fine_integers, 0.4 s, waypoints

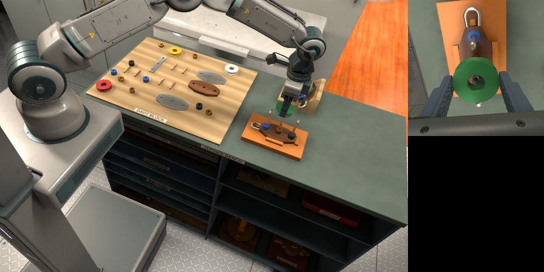R 428 -558 954, -1 0 -100, 100 -3 0, 57. Base. Camera -315 -535 1585, 62 20 -76, 38 -92 7
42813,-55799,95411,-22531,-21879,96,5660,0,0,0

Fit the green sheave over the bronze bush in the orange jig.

42729,-56362,94316,-22592,-21933,195,4670,3,0,1
